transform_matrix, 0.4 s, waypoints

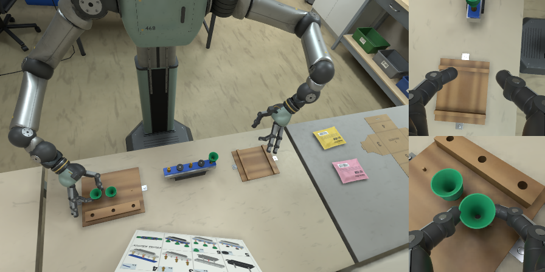R 563 -352 44, 54 53 -65, 70 -72 0, 31, tips 0 -25 144, 23 96 134, 0 24 146, -23 95 135. L 513 312 234, 6 -53 -85, -100 -2 -5, 46, tips 0 32 145, 23 -103 129, 0 -31 147, -23 -102 129. Base. Camera 910 -149 972, -47 27 -84, 27 95 15
right matrix: 0.468 0.699 0.541 0.563 0.452 -0.715 0.533 -0.352 0.760 -0.005 -0.650 0.044; gripper: 0.031; thumb: 0.000 -0.025 0.144; index: 0.023 0.096 0.134; middle: 0.000 0.024 0.146; ring: -0.023 0.095 0.135
left matrix: -0.008 -0.998 0.055 0.513 -0.848 -0.023 -0.530 0.312 0.530 -0.051 -0.846 0.234; gripper: 0.046; thumb: 0.000 0.032 0.145; index: 0.023 -0.103 0.129; middle: 0.000 -0.031 0.147; ring: -0.023 -0.102 0.129
base: 0.000 0.000 0.000

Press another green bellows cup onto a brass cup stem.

right matrix: 0.467 0.699 0.541 0.561 0.452 -0.715 0.533 -0.348 0.760 -0.005 -0.650 0.082; gripper: 0.017; thumb: 0.000 0.004 0.131; index: 0.023 0.089 0.140; middle: 0.000 -0.019 0.122; ring: -0.023 0.086 0.142
left matrix: -0.008 -0.998 0.056 0.513 -0.847 -0.023 -0.532 0.312 0.532 -0.051 -0.845 0.234; thumb: 0.000 0.033 0.145; index: 0.023 -0.102 0.129; middle: 0.000 -0.032 0.147
